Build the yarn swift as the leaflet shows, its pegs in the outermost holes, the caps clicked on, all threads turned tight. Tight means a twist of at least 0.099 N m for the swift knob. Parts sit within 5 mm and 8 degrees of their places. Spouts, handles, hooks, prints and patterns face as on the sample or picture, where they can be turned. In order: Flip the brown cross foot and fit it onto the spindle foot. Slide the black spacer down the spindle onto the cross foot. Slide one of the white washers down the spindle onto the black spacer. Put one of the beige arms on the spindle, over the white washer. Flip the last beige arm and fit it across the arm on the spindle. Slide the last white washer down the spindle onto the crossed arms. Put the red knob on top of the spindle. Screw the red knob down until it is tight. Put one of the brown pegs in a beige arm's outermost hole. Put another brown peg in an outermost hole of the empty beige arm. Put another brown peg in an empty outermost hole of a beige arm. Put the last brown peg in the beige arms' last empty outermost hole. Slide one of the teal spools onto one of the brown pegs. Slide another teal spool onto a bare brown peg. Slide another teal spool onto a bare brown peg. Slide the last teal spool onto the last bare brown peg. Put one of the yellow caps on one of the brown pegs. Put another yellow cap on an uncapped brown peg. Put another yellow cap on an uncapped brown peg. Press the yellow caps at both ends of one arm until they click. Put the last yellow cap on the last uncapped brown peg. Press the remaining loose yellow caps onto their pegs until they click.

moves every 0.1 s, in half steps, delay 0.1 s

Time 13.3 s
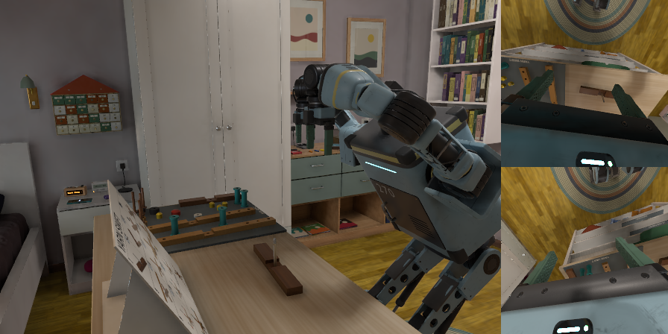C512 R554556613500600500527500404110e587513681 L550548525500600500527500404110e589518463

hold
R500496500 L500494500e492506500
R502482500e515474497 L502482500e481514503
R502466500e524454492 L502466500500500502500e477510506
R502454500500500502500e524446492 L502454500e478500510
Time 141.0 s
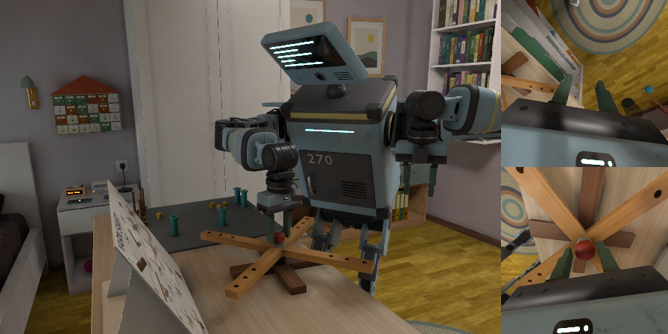C512 R517595476499600500427499431046e483536545 L602567470500600499589499454044e678524478

R500500500504388498500
R501500498503388499500
R500500500503388499500
R500500500503388499500
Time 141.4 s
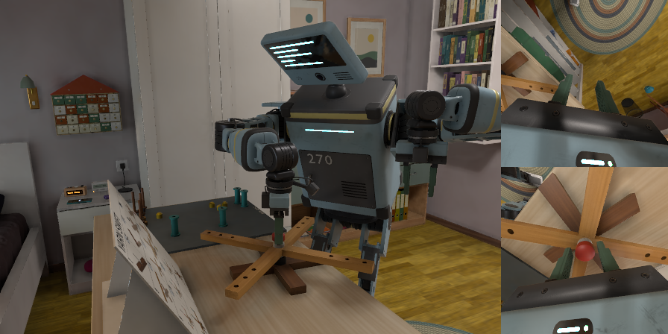C512 R517595476500600500502500400046e483536545 L602567470500600499589499454044e678524478

R498500499503388499500
R500500500503388499500
R500500500503392499500
R500500500503426499500
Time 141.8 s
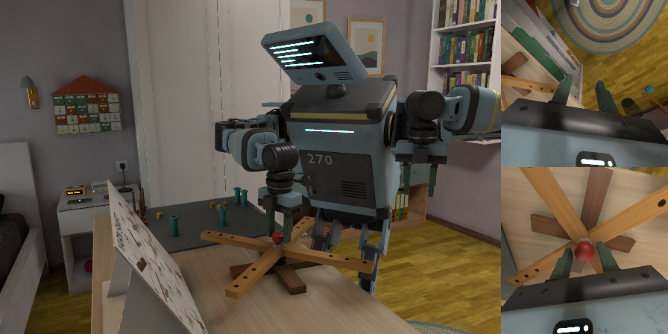C512 R517595476499600500575500434046e483537545 L602567470500600499589499454044e678524478

R500500500501470498500
R500500500500494500500
hold
R500500500500500500479
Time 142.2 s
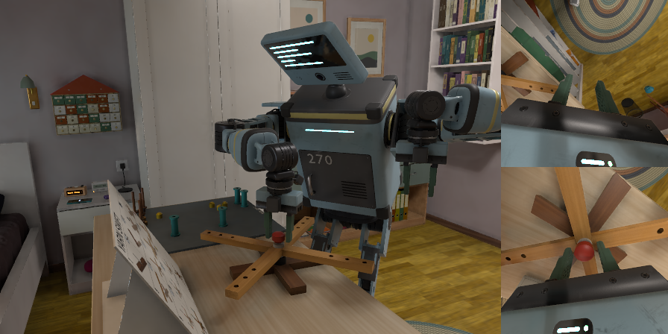C512 R517596476499600500588500453046e483537545 L602567470500600499589499454044e678524478

hold
hold
hold
R500500500500504500500
R500500500499538502500
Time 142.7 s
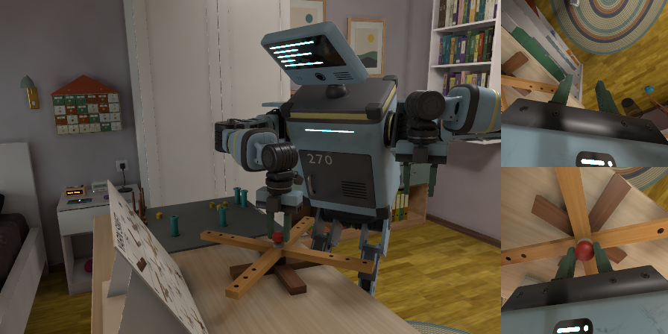C512 R517595476500600500588500453033e483537545 L602567470500600499589499454044e678524478

R500500500499582502500e503492499
R500500500497604501500
R500500500496612502500
R500500500496612502500
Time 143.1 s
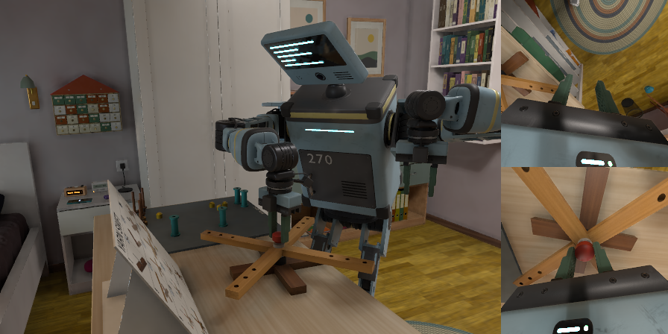C512 R517596476500600501556501417033e483536545 L602567470500600499589499454044e678523478

R500500500496614502500
R500500500494614501500
R500500500494612501500
R497500501496610502500
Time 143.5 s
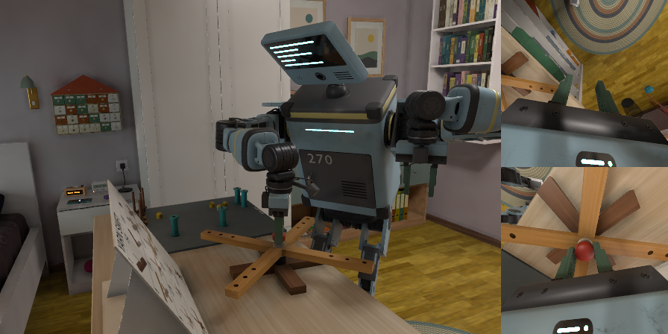C512 R517595476500600501475501403033e484536545 L602567470500600499589499454044e678523478

R497500501495612504500
R497502501495612504500e497490501
R498502499496612502500
R498502499496612502490
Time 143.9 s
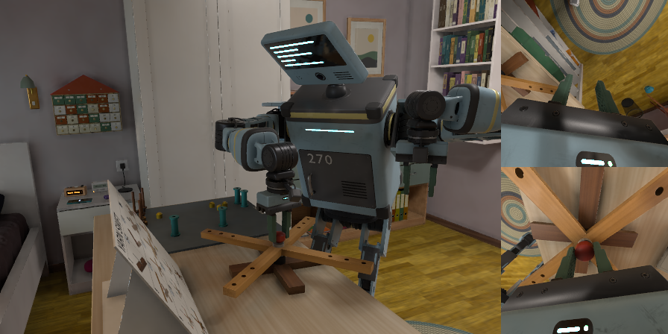C512 R517595476500600501412501453033e483535545 L602567470500600499589499454044e678524478

R500502500497612505500
R500502500499612504500
R498502499499612504500
R498502499499612504500
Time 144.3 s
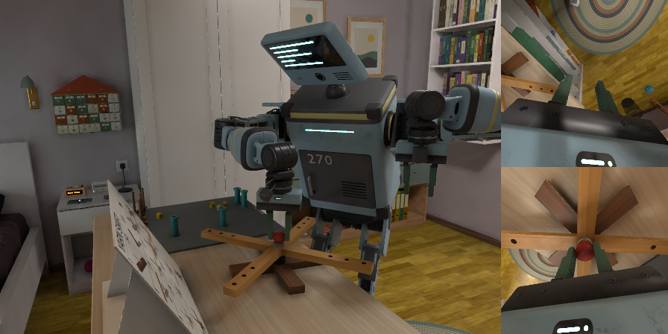C512 R517595476501600499406501534033e483535546 L602567470500600499589499454044e678524478

R498502499501612503500
R500502500501614503500
R500502500501614503500
R500502500501612503500
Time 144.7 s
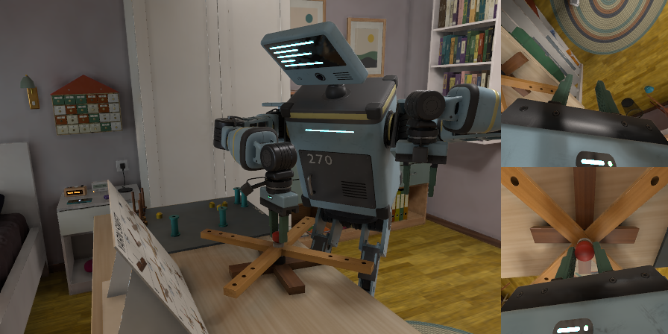C512 R517596476501600499462501592033e482535546 L602567470500600499589499454044e678524478

R502500501501612503500e508490496
R503500499499612502500
R503500499500610500500
R500500500500574500500
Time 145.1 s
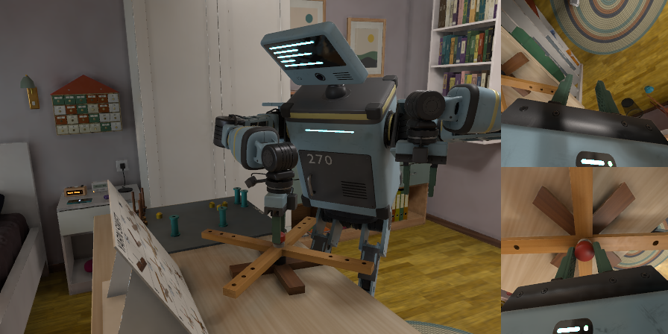C512 R517596476500600499543501590033e483533546 L602567470500600499589499454044e678524478

R500500500500530500500
hold
hold
R500500500501500503513
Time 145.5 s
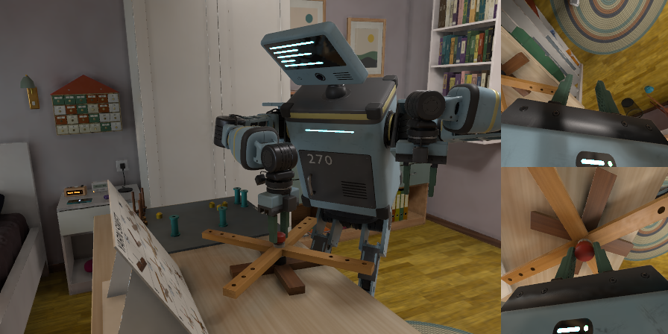C512 R517596476500600500570500571033e483533545 L602567470500600499589499454044e678524478

hold
hold
R500500500500500500500
R500500500500484500500
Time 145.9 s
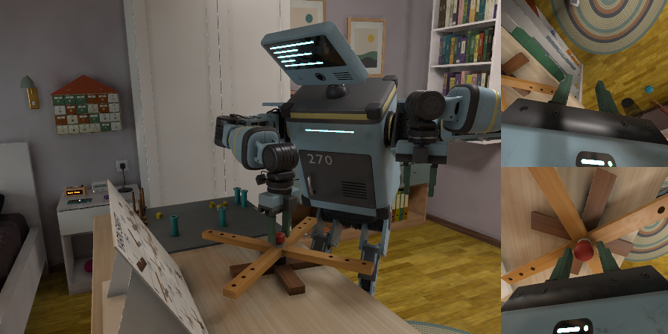C512 R517596476499600500570501571046e484533545 L602567470500600499589499454044e678524478

R500500500501444498500
R500500500503412499500
R500500500503400499500
R500500500503396499500
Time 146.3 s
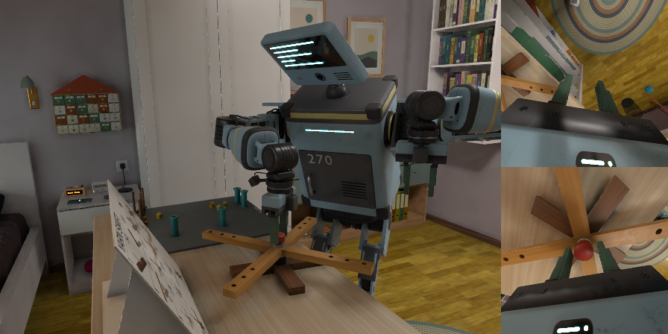C512 R517596476499600500540500591046e483534545 L602567470500600499589499454044e678524478

R499502502503396499500
R500502500503398499500
R500500500503396499500
R500498500503396499500
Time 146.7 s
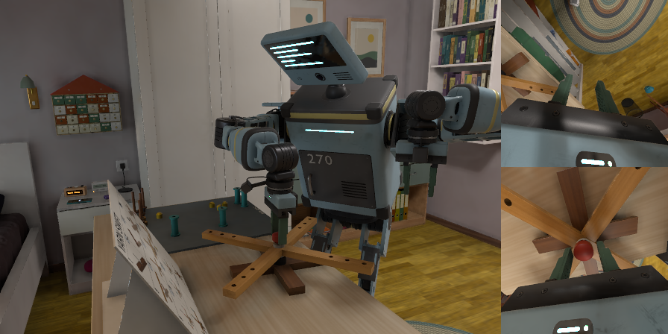C512 R517596476499600500465500594046e483535545 L602567470500600499589499454044e678524478

R500500500503396499500
R500500500503396499500
R500500500503398499500
R500500500504398498500
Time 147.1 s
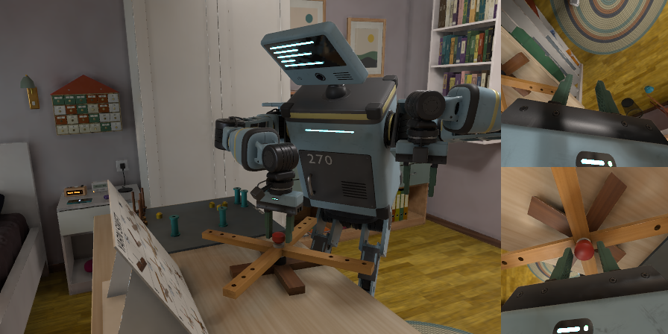C512 R517596476499600500410499543046e483535545 L602567470500600499589499454044e678524478

R500500500504398498500
R500500500503398499500
R500500500501396498500
R500500500501396498500
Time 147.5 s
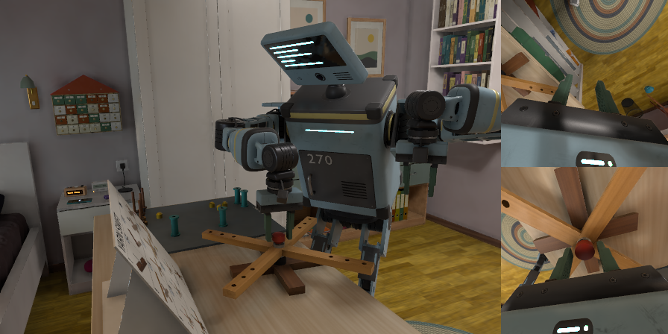C512 R517596476499600500405499468046e483536545 L602567470500600499589499454044e678524478

R500500500503396499500
R501500498503396499500
R501500498503396499500
R500500500503398499500
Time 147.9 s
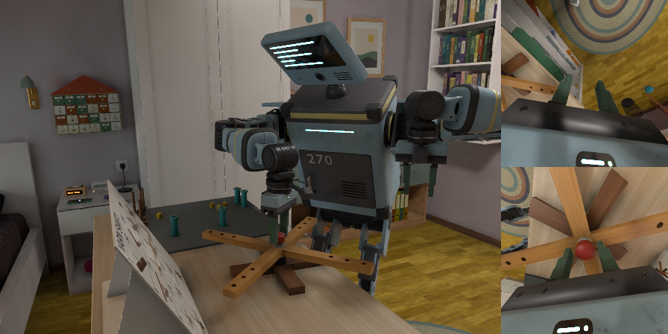C512 R517596476499600500455500411046e483536545 L602567470500600499589499454044e678524478

R500500500503398499500
R500500500503396499500
R500500500503396499500
R500500500503398499500
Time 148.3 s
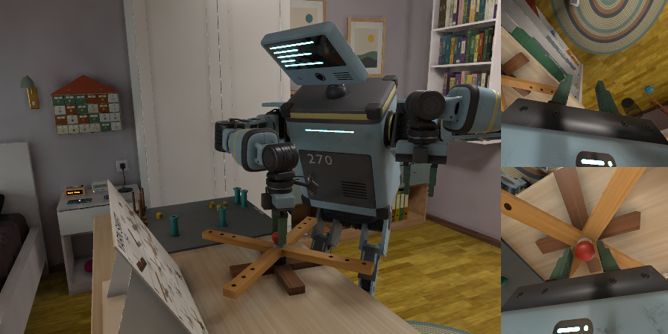C512 R517596476499600500529500404046e483537545 L602567470500600499589499454044e678524478

R500500500503396499500
R500500500503412499500
R499500502503452499500
hold
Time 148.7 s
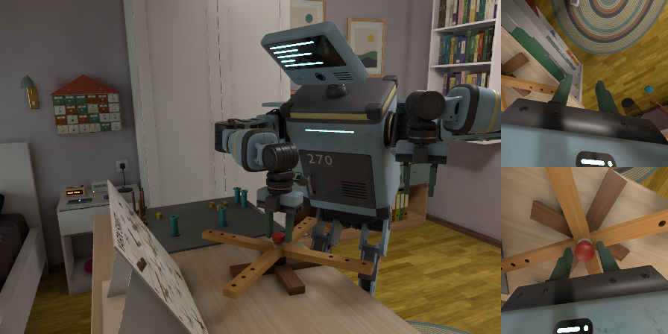C512 R517596476499600500585500448046e483537545 L602567470500600499589499454044e678524478

R500500500
hold
R500500500500500500479
hold
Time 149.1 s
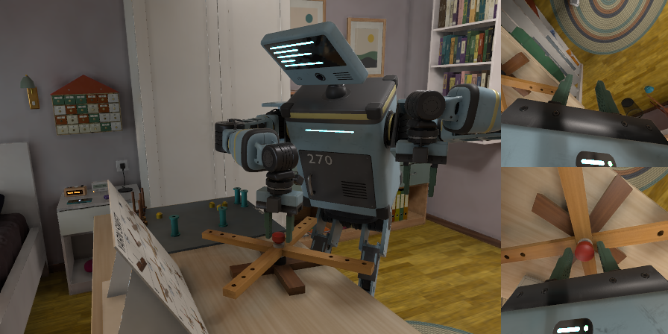C512 R517596476500600500588501453046e483537545 L602567470500600499589499454044e678524478

hold
hold
R500500500500518500500
R500500500497560501500
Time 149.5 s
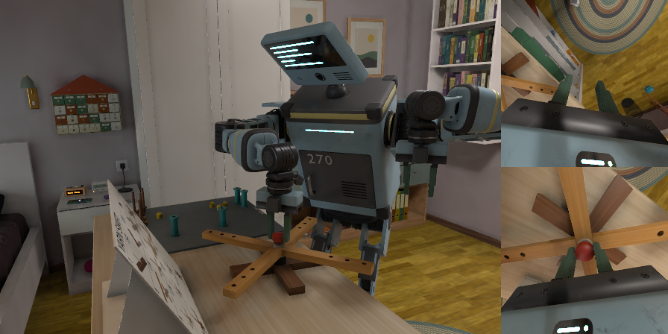C512 R517596476500600500588500452032e483537545 L602567470500600499589499454044e678524478

R500500500497596501490e500492500
R500500500497610501500
R500500500496612502500
R500500500496612502500
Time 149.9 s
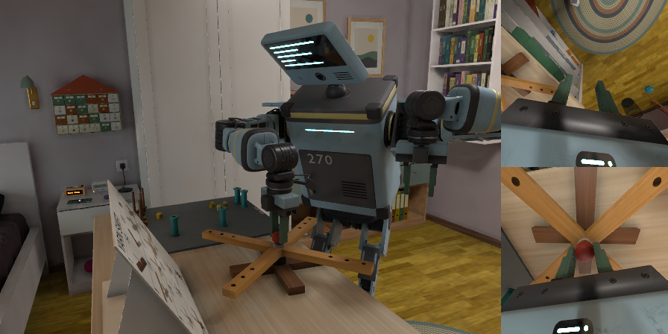C512 R517596476500600501537501407032e483536545 L602567470500600499589499454044e678524478

R500500500494612501500
R498500499494614501500
R498500499493612503500
R498502499493612503500
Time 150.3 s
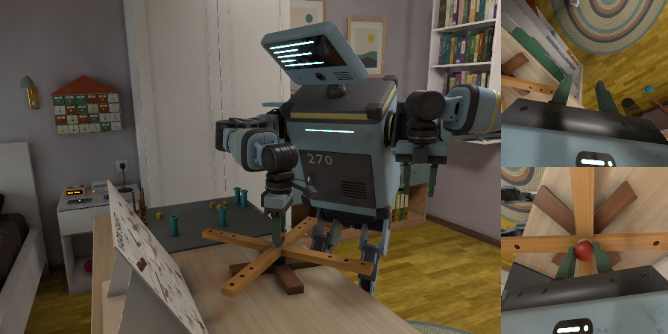C512 R517596476500600502456502410032e484536545 L602567470500600499589499454044e678524478

R498502499495612504500
R498502499495612504500
R498502499495612504500e499492502
R498502499496612502500
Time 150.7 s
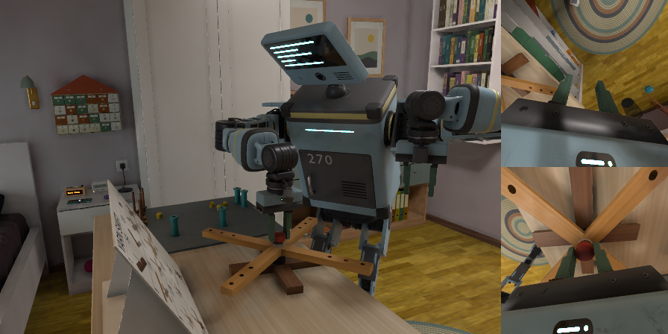C512 R517596476500600500404500472032e483536545 L602567470500600499589499454044e678524478

R497502501498612503500
R499502502499612504500
R500502500499612504500
R498502499499614504500
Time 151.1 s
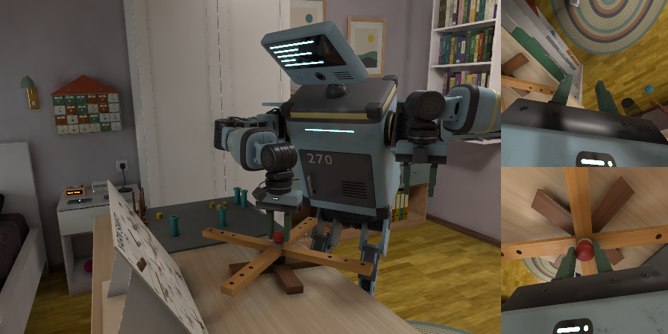C512 R517596476501600499415501553032e483535546 L602567470500600499589499454044e678523478

R498502499501612503500
R499502502501610503500
R499502502503612502500e509490494
R500502500503614502500
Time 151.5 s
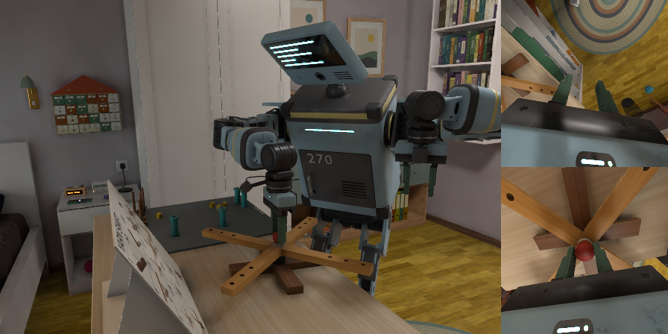C512 R517596476500600498481502598032e482535546 L602567470500600499589499454044e678523478

R503500499502612501500
R502500501500610500500
R500500500500594500500
R500500500500552500500
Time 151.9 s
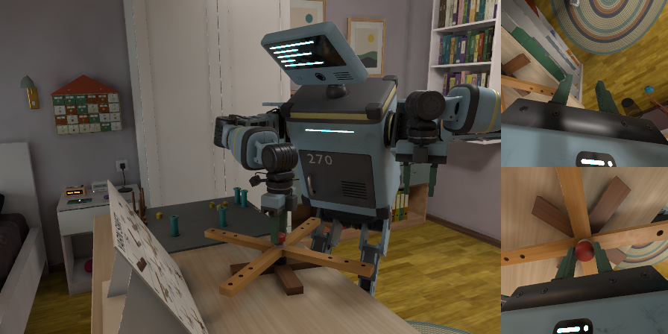C512 R517596476500600500559500581032e483533545 L602567470500600499589499454044e678524478

hold
R500500500500502500500
hold
R500500500500500500513
hold
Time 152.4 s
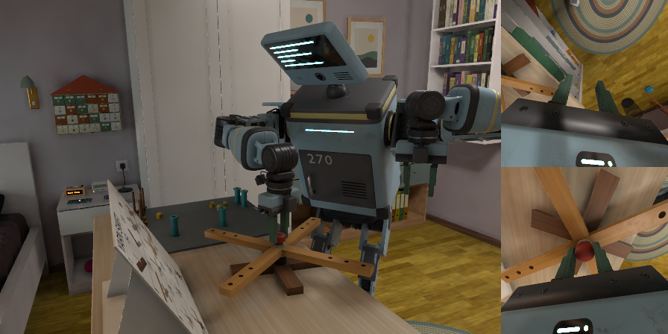C512 R517596476500600500570500571032e483533545 L602567470500600499589499454044e678524478

hold
hold
R500500500500484500500
R500500500502442501500
